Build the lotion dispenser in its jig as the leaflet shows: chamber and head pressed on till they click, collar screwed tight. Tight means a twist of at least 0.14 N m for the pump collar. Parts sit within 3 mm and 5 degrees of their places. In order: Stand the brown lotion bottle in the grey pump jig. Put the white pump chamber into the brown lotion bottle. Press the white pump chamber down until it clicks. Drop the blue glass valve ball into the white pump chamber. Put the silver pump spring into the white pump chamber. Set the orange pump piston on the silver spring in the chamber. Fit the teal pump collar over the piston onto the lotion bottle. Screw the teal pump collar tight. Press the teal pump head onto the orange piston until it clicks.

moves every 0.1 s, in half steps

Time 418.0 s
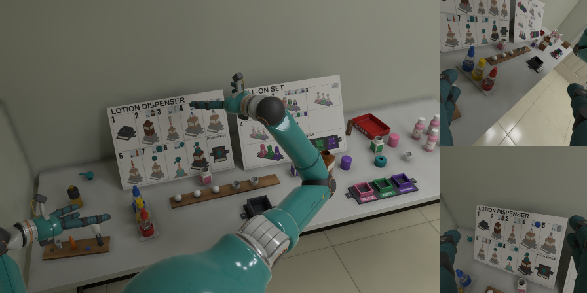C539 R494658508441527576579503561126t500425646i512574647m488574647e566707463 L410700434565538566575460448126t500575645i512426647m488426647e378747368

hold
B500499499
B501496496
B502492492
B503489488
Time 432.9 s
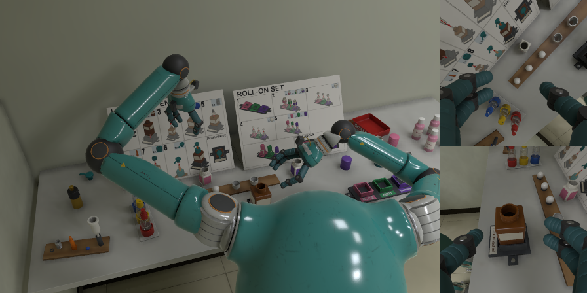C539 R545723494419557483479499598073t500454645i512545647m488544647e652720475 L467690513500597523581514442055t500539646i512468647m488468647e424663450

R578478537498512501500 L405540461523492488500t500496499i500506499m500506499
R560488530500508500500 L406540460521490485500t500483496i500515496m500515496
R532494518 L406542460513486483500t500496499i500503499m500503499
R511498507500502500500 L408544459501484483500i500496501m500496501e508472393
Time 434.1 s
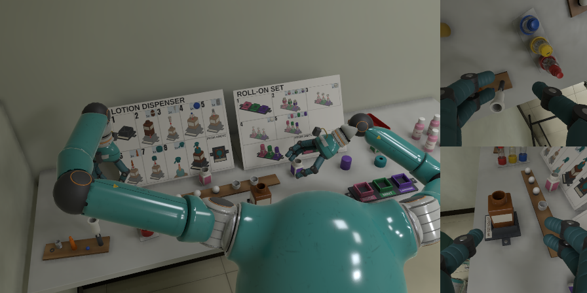C539 R556720499418556488485499599073t500454645i512545647m488544647e661717470 L411714477497600493598501478045t500531646i512470647m488470647e421652407

L436514412499490503500e521480427
L440512412509492499500e528482418
L452510424512494497500
L466508443510496497500
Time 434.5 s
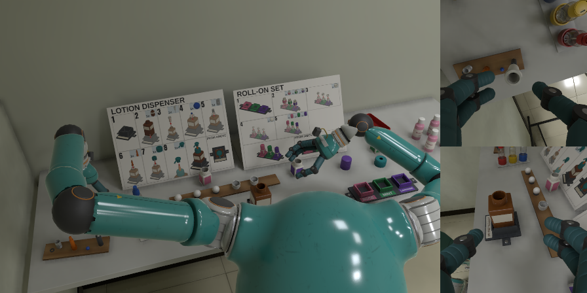C539 R556720499418556488485499599073t500454645i512545647m488544647e661717470 L400717459499600499599501484045t500531646i512470647m488470647e426649391

L480502470
L492500491
L500500500500500500500
hold
L503504501
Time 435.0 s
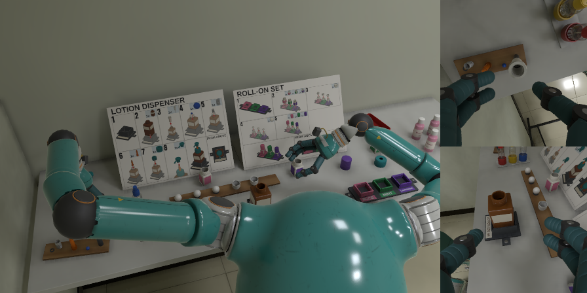C539 R556720499418556488485499599073t500454645i512545647m488544647e661717470 L398717456500600500599500484045t500531646i512470647m488470647e428648388

L507526500
L512548500
L510554501
L505548501
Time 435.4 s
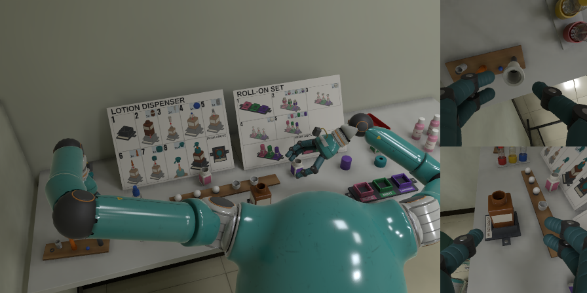C539 R556720499418556488485499599073t500454645i512545647m488544647e661717470 L400725456500600500599500484045t500531646i512470647m488470647e427649388

L503538501
L500526500
L500514500
hold
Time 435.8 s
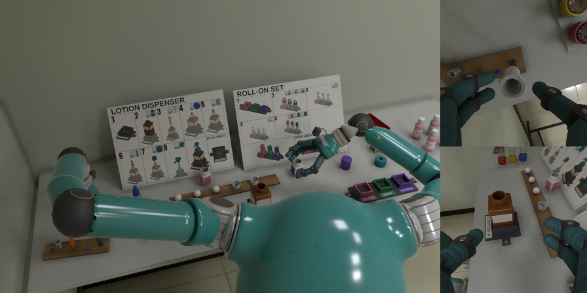C539 R556720499418556488485499599073t500454645i512545647m488544647e661717470 L401731457500600500599500484045t500531646i512470647m488470647e426649390

hold
hold
Lt500495500i500505500m500505500
hold
Lt500494500i500505500m500505500
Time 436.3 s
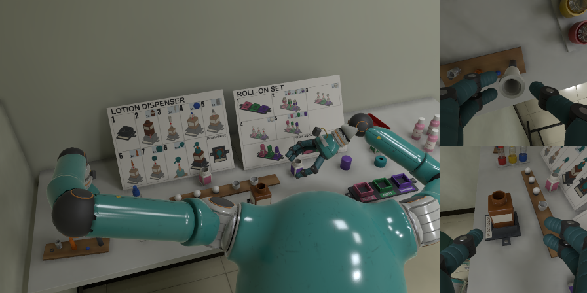C539 R556720499418556488485499599073t500454645i512545647m488544647e661717470 L401731456500600500599500484037t500527646i512473647m488473647e426649390

Lt500494500i500505500m500505500
Lt500495500i500505500m500505500
Lt500494500i500505500m500505500
Lt500494500i500505500m500505500
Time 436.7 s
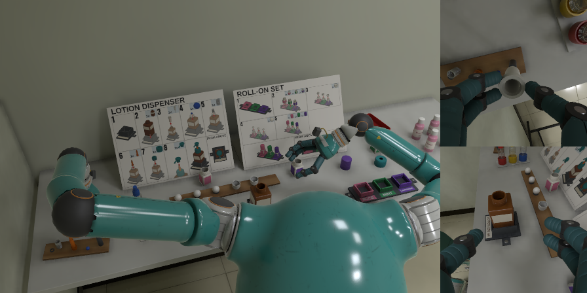C539 R556720499418556488485499599073t500454645i512545647m488544647e661717470 L401731456500600500599500484026t500522646i512478647m488478647e426649390

Lt500499500i500501500m500505500
Lt500497499i500502499m500502499
Lt500494497i500505498m500504498
Lt500489496i500508498m500506498
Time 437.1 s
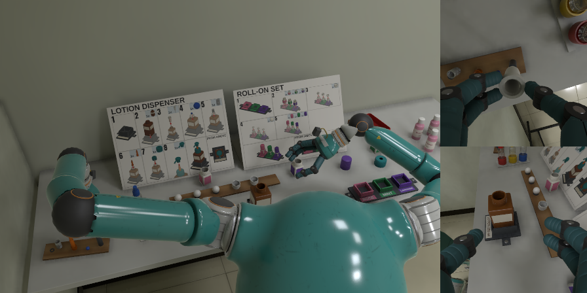C539 R556720499418556488485499599073t500454645i512545647m488544647e661717470 L401731456500600500599500484025t500521646i512479647m488480647e426649390

Lt500492497i500506498m500505498
hold
hold
L500470500
L503436501
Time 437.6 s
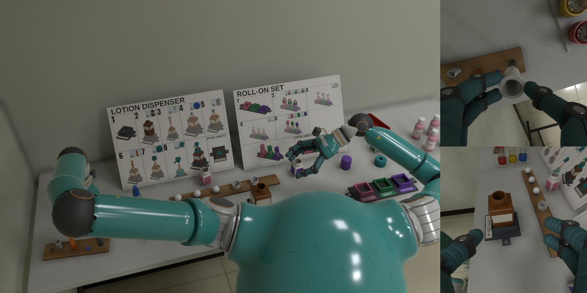C539 R556720499418557488485499599073t500454645i512545647m488544647e661717470 L401729457500600500599500484024t500520645i512479647m488480646e427649389

R500500500 L514414501500502500500t500492498m500506499e509494483
L528408504499506498500i500507498e507496484
L545408508501508497500t500491497
L559416513500510500500t500490497i500508498m500507498
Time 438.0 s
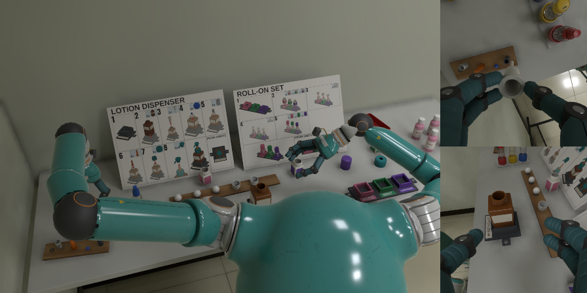C539 R556720499418556488485499599073t500454645i512545647m488544647e661717470 L406710458500600500598500481024t500520646i512479646m488480647e429647386

L576432518500512500500
L588450519499512498500e492508510
L597468521499512498500e480520517
L600480524499514498500e480516526
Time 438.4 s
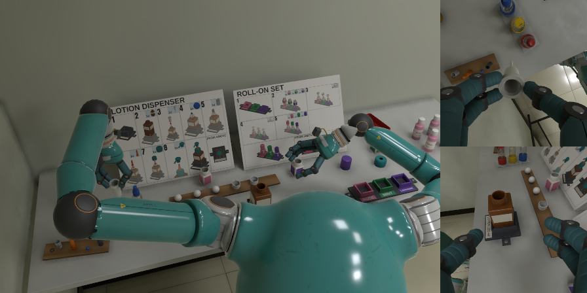C539 R556720499418556488485499599073t500454645i512545647m488544647e661717470 L424698462499600500596501472024t500520646i512479647m488480647e428648387

L602490523499512498500e486506534
L604498522499512498500e484504544
L605500524499512498500e479506554
L603502525499510498500e477510570
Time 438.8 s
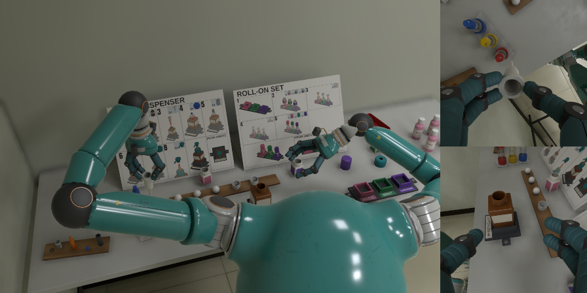C539 R556720499418557488485499599073t500454645i512545647m488544647e661717470 L447696467499600500593501463024t500520646i512479647m488480647e424649397

L603502525499510498500e475520587
L602502523499512498500e476534608
L602502523499512498500
L602500523499510498500
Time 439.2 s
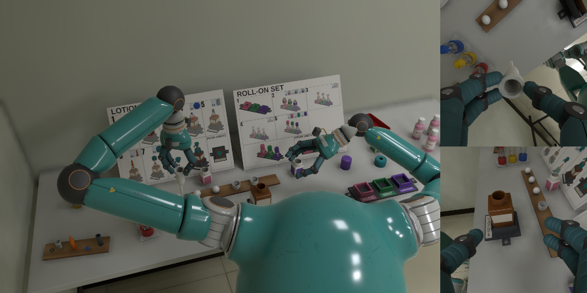C539 R556720499418557488485499599073t500454645i512545647m488544647e661717470 L469696473499600500589501455024t500520646i512479647m488480647e419657421

L603500525499510498500e518566674
L603502525499512498500e541542655
L605500524499512498500e559512630
L605500524499510498500e567486604
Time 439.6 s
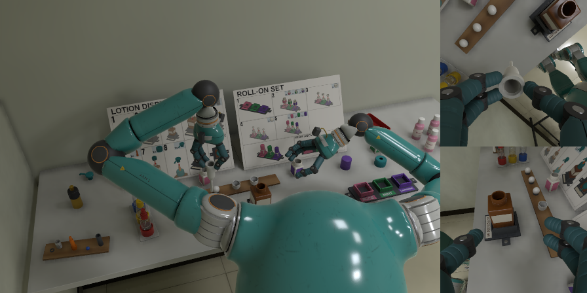C539 R556720499418557488485499599073t500454645i512545647m488544647e661717470 L492696478500600500585500448024t500520646i512479647m488480647e426666455

L605500524499510498500e571468583
L605500524499512498500e576464573
L602502523499514498500e583464565
L598502523501514497500e582476558
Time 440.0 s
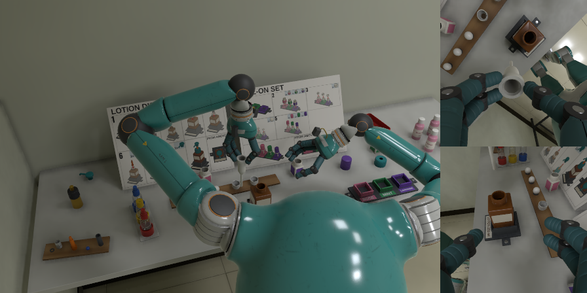C539 R556720499418556488485499599073t500454645i512545647m488544647e661717470 L515696484499600499580500440024t500520646i512479647m488480647e444659473

L581506519e573488547
L559508513502504499500
L530506508
hold
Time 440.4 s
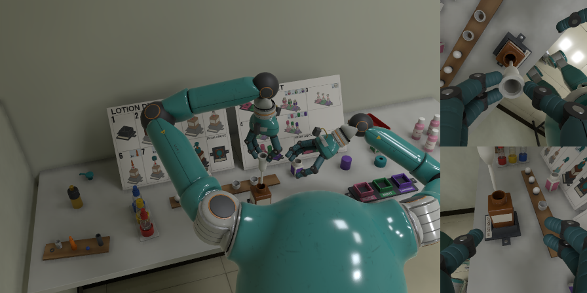C539 R556720499418556488485499599073t500454645i512545647m488544647e661717470 L528698487499600500578501437024t500520646i512479647m488480647e455657481

L500500500
hold
L498502501499500498500
L494516506498500497500
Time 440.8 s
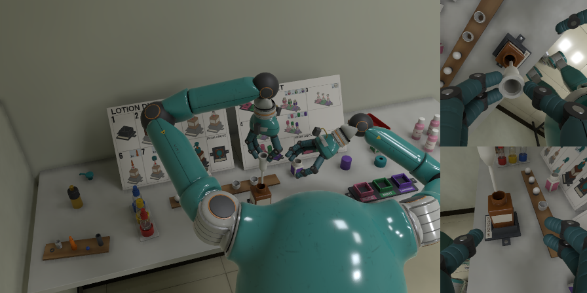C539 R556720499418556488485499599073t500454645i512545647m488544647e661717470 L528698487500600500578500437024t500520646i512479647m488480647e455657481

L490534511497500495500
L492552507
L498558504
L500554500
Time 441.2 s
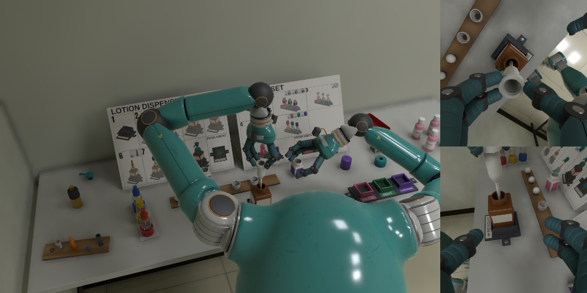C539 R556720499418557488485499599073t500454645i512545647m488544647e661717470 L527708488503600499577497437024t500520646i512479647m488480647e452663481

L500544500
L500534500
L500528500
L500526500
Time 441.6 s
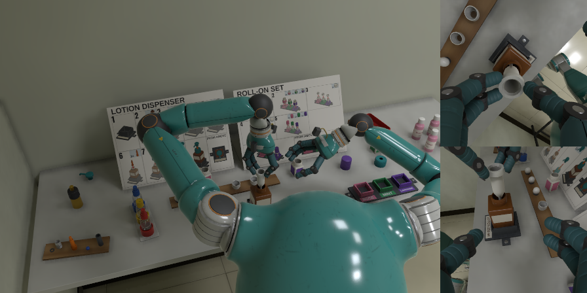C539 R556720499418557488485499599073t500454645i512545647m488544647e661717470 L527716488503600499577497437024t500520646i512479647m488480647e451667481

L500528500
L500536500
L499540503
L501534502
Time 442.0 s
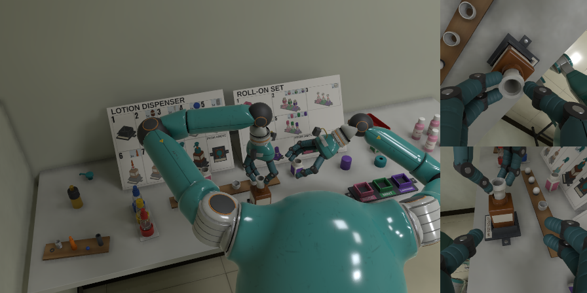C539 R556720499418556488485499599073t500454645i512545647m488544647e661717470 L527724488503600498577497437024t500520646i512479647m488480647e451671482

L500524500
L499512498
hold
hold
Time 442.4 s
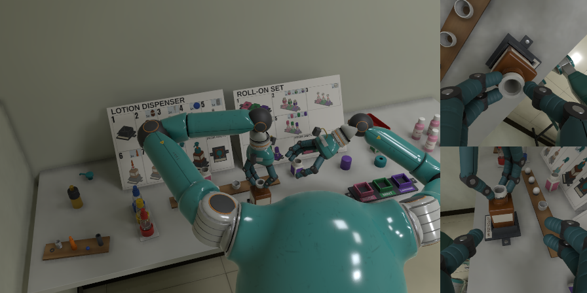C539 R556720499418556488485499599073t500454645i512545647m488544647e661717470 L527727488503600499577497437024t500520646i512479647m488480647e450673482

Lt500495498i500504499m500504499
Lt500499500i500501500m500501500
Lt500502500i500498500m500498500
Lt500503500i500497500m500497500
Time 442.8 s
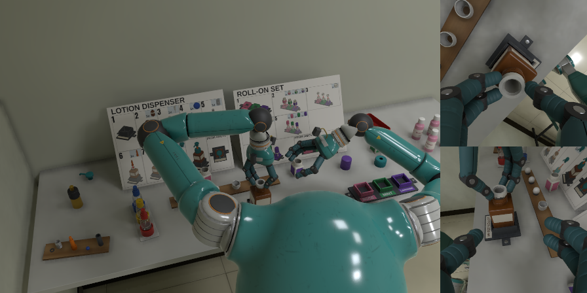C539 R556720499418556488485499599073t500454645i512545647m488544647e661717470 L527727488503600499577497437027t500522646i512477647m488478647e450673482

Lt500503500i500496500m500496500
Lt500503500m500496500
Lt500503500i500499500m500498500
hold
hold
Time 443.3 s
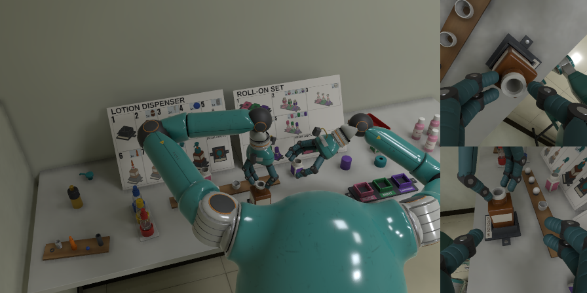C539 R556720499418556488485499599073t500454645i512545647m488544647e661717470 L527727488503600499577497437034t500526646i512475647m488475647e450673482

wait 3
L500496500
L500488500501500502500
L502486499502500503500
L502488499502500503500
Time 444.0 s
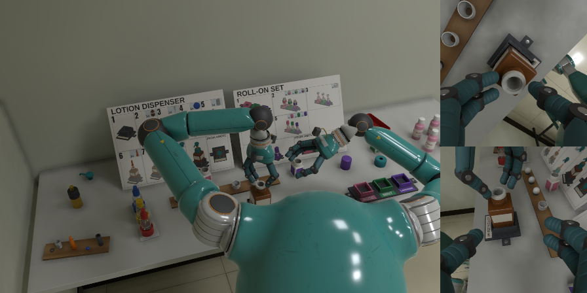C539 R556720499418556488485499599073t500454645i512545647m488544647e661717470 L527725488502600499577498437034t500526646i512475647m488475647e451672482

L502492499502500503500
hold
L500500500
hold
hold
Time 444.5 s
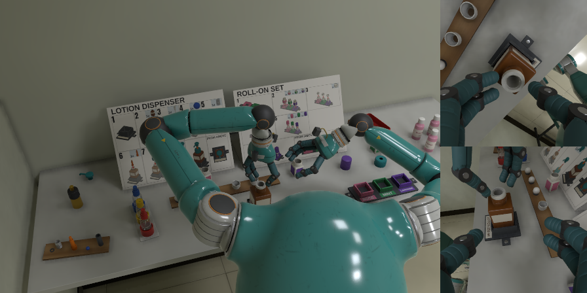C539 R556720499418556488485499599073t500454645i512545647m488544647e661717470 L527724488500600500577500437034t500526646i512475647m488475647e452671483

Lt500494500i500506500m500506500
hold
Lt500494500i500506500m500506500
Lt500494500i500506500m500506500
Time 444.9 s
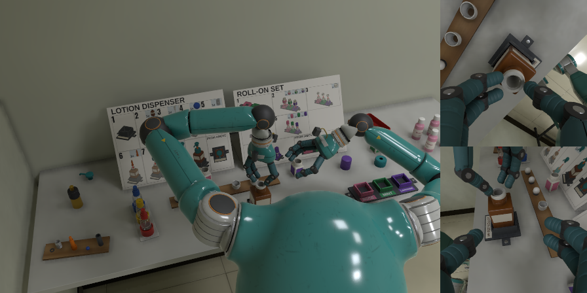C539 R556720499418556488485499599073t500454645i512545647m488544647e661717470 L527724488500600500577500437023t500520646i512480647m488481647e452671483

Lt500494500i500506500m500506500
Lt500494500i500506500m500506500
Lt500494500i500506500m500506500
Lt500498499i500502499m500502499
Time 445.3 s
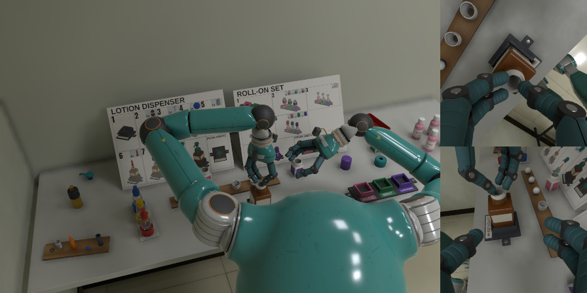C539 R556720499418556488485499599073t500454645i512545647m488544647e661717470 L527724488500600500577500437009t500513646i512487647m488487647e452671483

Lt500489496i500508497m500508497
L500506500t500499499i500501499m500501499
L500512500t500491497i500507498m500507498
L500514500t500486493i500511495m500512495
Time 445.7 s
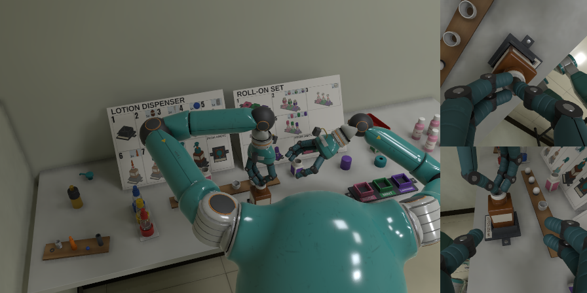C539 R556720499418556488485499599073t500454645i512545647m488544647e661717470 L527725488500600500577500437000t500508644i512491645m488491645e452672483

L500512500t500482491i500514494m500514494
L500514500t500507503i500496502m500495502
L502518499
L502522499i500494504m500493504
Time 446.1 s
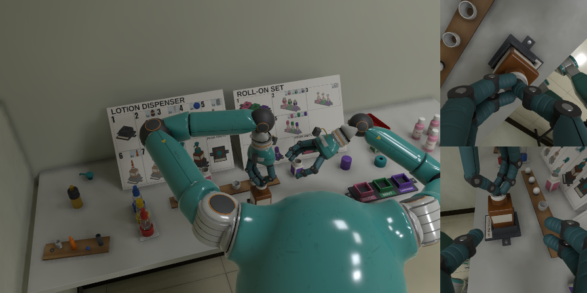C539 R556720499418557488485499599073t500454645i512545647m488544647e661717470 L527726488500600501577501437000t500508644i512495643m488496643e452672483

L500524500i500493504m500493505
Lt500504502i500492505m500491506
L502522499t500504502i500490506m500490506
Lt500505502i500489506m500488507
Li500488506m500487507
L501498502t500515502i500477506m500476507
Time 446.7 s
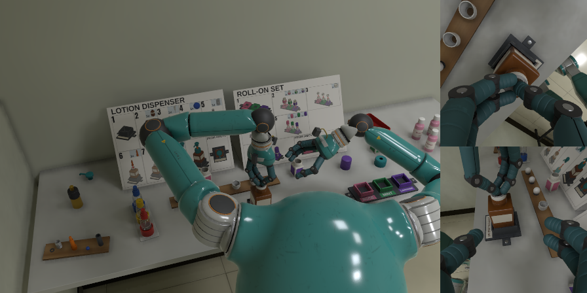C539 R556720499418556488485499599073t500454645i512545647m488544647e661717470 L527726488500600501577501437000t500508644i512496643m488496643e452672483

L500492500t500517502i500474506m500473507
L500478500t500517502i500476504m500475505
L499454498t500503500i500487501m500482502
L483438494t500496499i500504498m500500498
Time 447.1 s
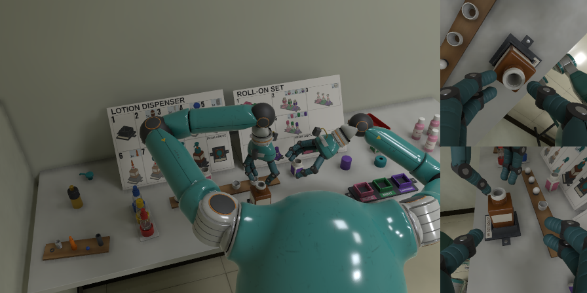C539 R556720499418556488485499599073t500454645i512545647m488544647e661717470 L527720488500600500577500437038t500525646i512470649m488470650e452670483

L455444487500504500500i500511497m500510497
L427466479500506500500i500511498m500512497
L406490475500506500500m500509498
L397506473500508500500
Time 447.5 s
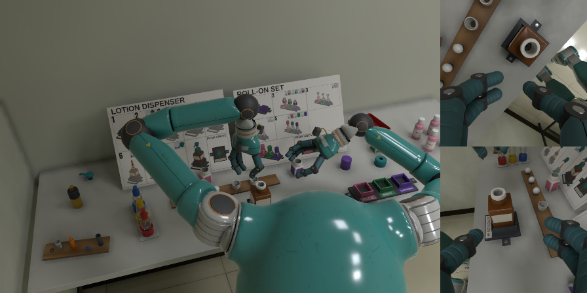C539 R556720499418556488485499599073t500454645i512545647m488544647e661717470 L513712484500600501575500434023t500520645i512481647m488480647e439666471

L395512472500508500500
L396512471498508501500m500501500
L397510473498508501500
L396510474501508502500
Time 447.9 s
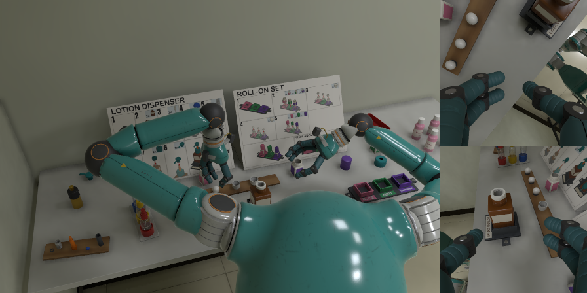C539 R556720499418556488485499599073t500454645i512545647m488544647e661717470 L493715479501600500571500430021t500520645i512482647m488482646e422664446

L396510474501508502500
L396510474501508502500
L396510474501508502500e499468366
L394510475501508502500e509476378
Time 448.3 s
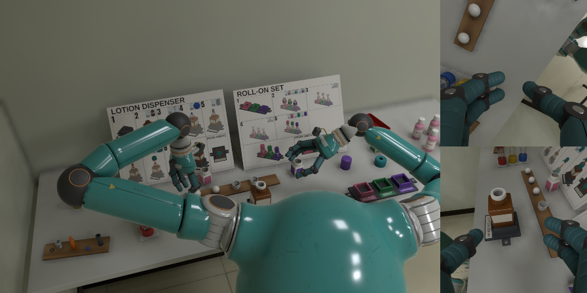C539 R556720499418556488485499599073t500454645i512545647m488544647e661717470 L470717472500600500567500426021t500520645i512482647m488482646e418657415

L394510475500508500500e515482393
L393510473501508502500e522484408
L395510472501508502500e522488424
L396508474501508502500e521494438
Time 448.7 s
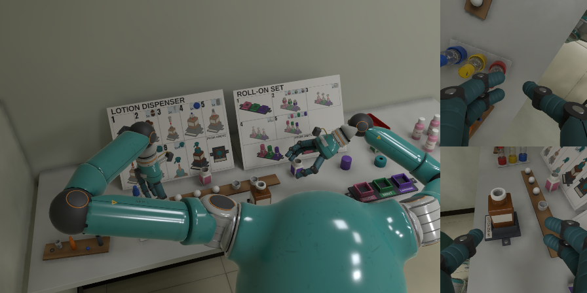C539 R556720499418556488485499599073t500454645i512545647m488544647e661717470 L444719465501600500562499422021t500520645i512482647m488482646e422654394

L396508474501508502500e518498452
L395510472499508503500e515500463
L395512472499508503500e511500472
L396518474501508502500e506502483
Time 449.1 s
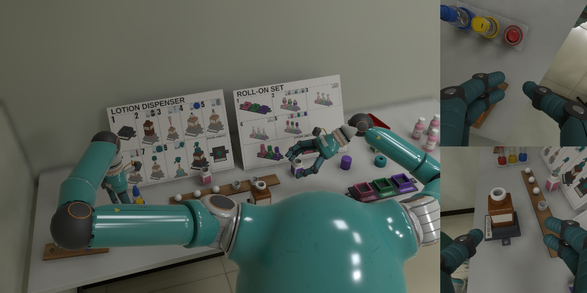C539 R556720499418556488485499599073t500454645i512545647m488544647e661717470 L421722459501600499558499418021t500520645i512482647m488482646e426654385

L399526474501508502500e501504490
L404540476499510503500e496508500
L411554479499510503500
L426558481
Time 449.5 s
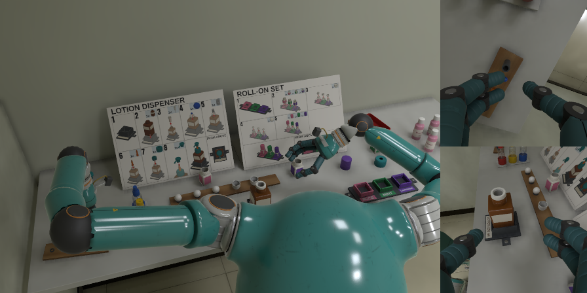C539 R556720499418556488485499599073t500454645i512545647m488544647e661717470 L400730454501600499552499415021t500520645i512482647m488482646e425655385

L447554485499504503500
L468538493501504502500
L487516498
hold
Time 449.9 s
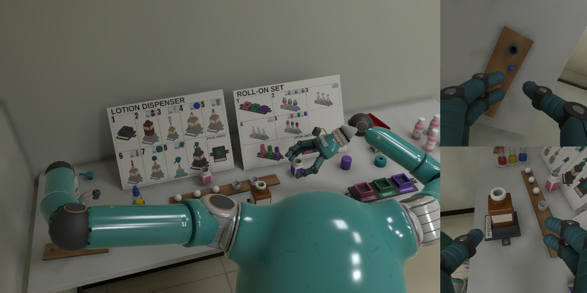C539 R556720499418556488485499599073t500454645i512545647m488544647e661717470 L392738451500600499550499413021t500520645i512482647m488482646e423657387

L502500499
hold
L501512502
L500534504
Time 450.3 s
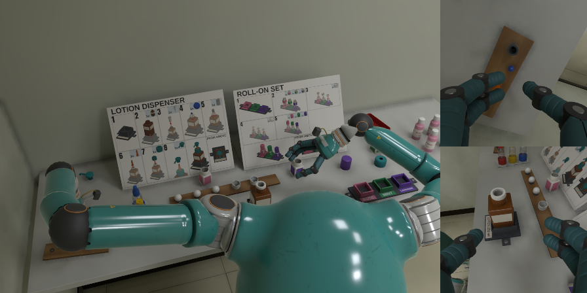C539 R556720499418556488485499599073t500454645i512545647m488544647e661717470 L392739451500600499550500413021t500520645i512482647m488482646e423657387

L499552505
L498560504501500502500
L499556503
L501544502e492512514
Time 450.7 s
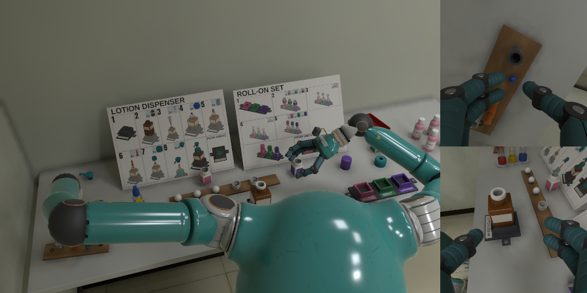C539 R556720499418556488485499599073t500454645i512545647m488544647e661717470 L392750452500600500550500413021t500520645i512482647m488482646e421658392

L500534500
L498526501
L500516500
hold
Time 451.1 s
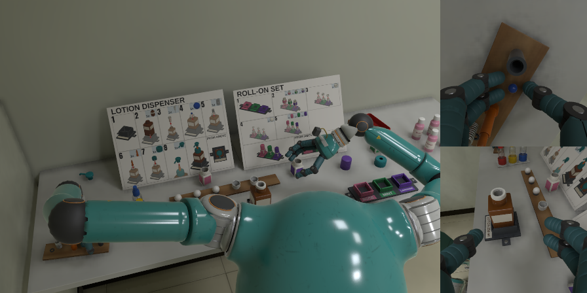C539 R556720499418556488485499599073t500454645i512545647m488544647e661717470 L392757452499600500550500413021t500520645i512482647m488482646e420660394

L499502498
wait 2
L500502500
hold
L501500502
hold
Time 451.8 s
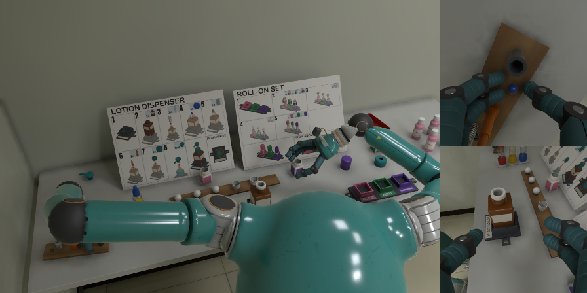C539 R556720499418556488485499599073t500454645i512545647m488544647e661717470 L392757452499600500550500413021t500520645i512482647m488482646e420660394

hold
L500502500
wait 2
Lt500495500i500505500m500505500
L500500500
Lt500500499i500505500
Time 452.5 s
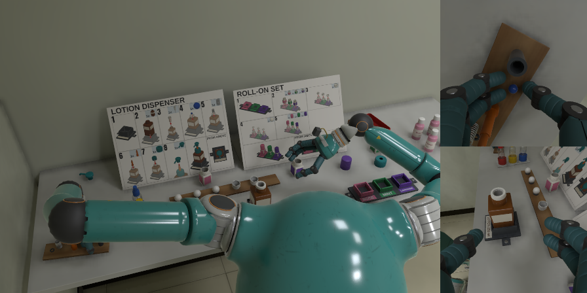C539 R556720499418556488485499599073t500454645i512545647m488544647e661717470 L392757452499600500550500413017t500518646i512484647m488485647e420660394

Lt500501500i500506500m500505500
Lt500502500i500505500m500505500
L500502500i500506500m500505500
Li500506499m500505500
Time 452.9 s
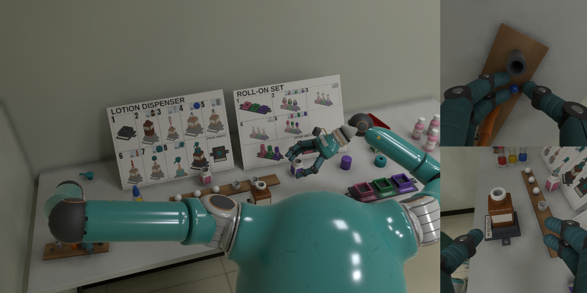C539 R556720499418556488485499599073t500454645i512545647m488544647e661717470 L392757453499600500550500413013t500519646i512488647m488490647e420660394

L501502497i500507499m500505500
L501502497i500507499m500505500
Lt500496499i500503499m500501499
Lt500493498i500502498m500503498
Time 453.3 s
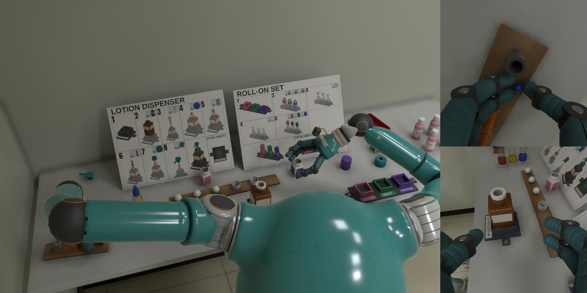C539 R556720499418556488485499599073t500454645i512545647m488544647e661717470 L392757453499600500550500413007t500519646i512495646m488494647e420660394

hold
Lt500496499i500501500
hold
hold
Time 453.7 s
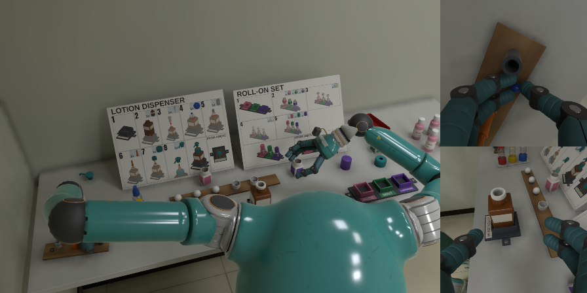C539 R556720499418556488485499599073t500454645i512545647m488544647e661717470 L392757452499600500550500413004t500516645i512495646m488494646e420660394

Lm500503499
L500502500
hold
Lt500497499
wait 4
